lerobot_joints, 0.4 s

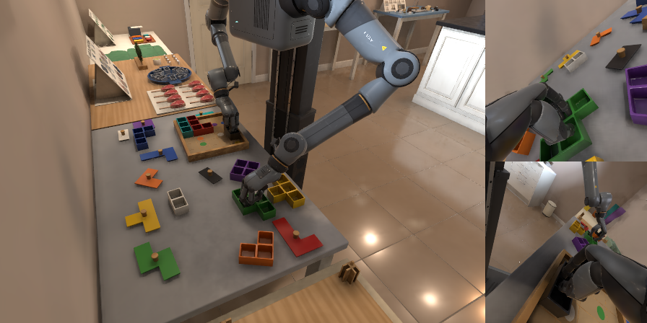R joints -25 55 -60 128 15 -28 -21, 168 -72 52, 4 7 -100, 23 97 8, 0, tips 17 38 123, 24 55 124, 6 54 125, -14 43 57. L joints -24 55 -35 106 -13 -19 57, 368 295 32, 8 -2 -100, -97 24 -8, 15, tips 17 -31 123, 25 -62 125, 6 -62 124, -13 -40 67. Torso joints 889. Base. Camera 801 772 674, -50 -62 -61, -77 63 0
{"right_j1.pos": -25.4, "right_j2.pos": 54.8, "right_j3.pos": -59.7, "right_j4.pos": 128.4, "right_j5.pos": 15.4, "right_j6.pos": -28.2, "right_j7.pos": -21.3, "right_grip.pos": 0, "right_thumb_x.pos": 16.8, "right_thumb_y.pos": 38.3, "right_thumb_z.pos": 123.2, "right_index_x.pos": 24.2, "right_index_y.pos": 54.9, "right_index_z.pos": 124.5, "right_middle_x.pos": 5.6, "right_middle_y.pos": 53.9, "right_middle_z.pos": 124.7, "right_ring_x.pos": -13.5, "right_ring_y.pos": 42.7, "right_ring_z.pos": 56.6, "left_j1.pos": -24.4, "left_j2.pos": 55.1, "left_j3.pos": -34.5, "left_j4.pos": 105.9, "left_j5.pos": -13.2, "left_j6.pos": -18.6, "left_j7.pos": 56.9, "left_grip.pos": 15, "left_thumb_x.pos": 16.6, "left_thumb_y.pos": -31.2, "left_thumb_z.pos": 123.1, "left_index_x.pos": 24.9, "left_index_y.pos": -62.2, "left_index_z.pos": 125.0, "left_middle_x.pos": 5.6, "left_middle_y.pos": -62.4, "left_middle_z.pos": 124.0, "left_ring_x.pos": -13.1, "left_ring_y.pos": -40.2, "left_ring_z.pos": 66.7, "t1.pos": 888.9, "forward.pos": 0.0, "left.pos": 0.0, "turn_left.pos": 0.0}

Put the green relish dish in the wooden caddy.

{"right_j1.pos": -25.3, "right_j2.pos": 54.5, "right_j3.pos": -59.9, "right_j4.pos": 127.6, "right_j5.pos": 15.4, "right_j6.pos": -27.8, "right_j7.pos": -21.5, "right_grip.pos": 0, "right_thumb_x.pos": 20.7, "right_thumb_y.pos": 66.1, "right_thumb_z.pos": 110.4, "right_index_x.pos": 23.2, "right_index_y.pos": 40.0, "right_index_z.pos": 118.0, "right_middle_x.pos": 5.6, "right_middle_y.pos": 39.9, "right_middle_z.pos": 117.2, "right_ring_x.pos": -13.4, "right_ring_y.pos": 42.8, "right_ring_z.pos": 56.5, "left_j1.pos": -24.5, "left_j2.pos": 55.1, "left_j3.pos": -34.5, "left_j4.pos": 105.9, "left_j5.pos": -13.3, "left_j6.pos": -18.6, "left_j7.pos": 56.9, "left_grip.pos": 14, "left_thumb_x.pos": 16.6, "left_thumb_y.pos": -31.6, "left_thumb_z.pos": 123.6, "left_index_x.pos": 24.7, "left_index_y.pos": -60.2, "left_index_z.pos": 124.9, "left_middle_x.pos": 5.6, "left_middle_y.pos": -61.5, "left_middle_z.pos": 124.5, "left_ring_x.pos": -13.2, "left_ring_y.pos": -40.2, "left_ring_z.pos": 66.1, "t1.pos": 888.9, "forward.pos": 0.0, "left.pos": 0.0, "turn_left.pos": 0.0}
